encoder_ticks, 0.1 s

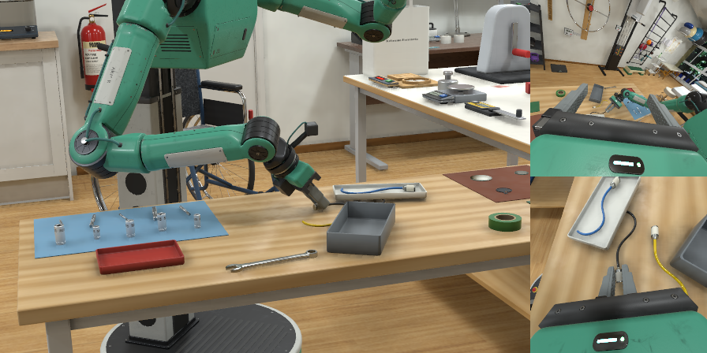R joints -11 35 6 110 -114 70 -48, 482 -343 18, 41 53 -75, 78 -62 -1, 13. L joints 65 32 -38 103 -67 61 -16, 572 21 514, -1 -98 -21, -97 -5 25, 110. Torso joints 701. Camera 1033 -1977 540, -37 89 -26, 93 37 -4
1923,2444,2120,3296,755,2839,1497,13,2785,2412,1612,3224,1289,2740,1866,110,701

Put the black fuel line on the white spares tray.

1932,2450,2119,3306,756,2849,1513,0,2785,2412,1612,3224,1289,2740,1866,110,701
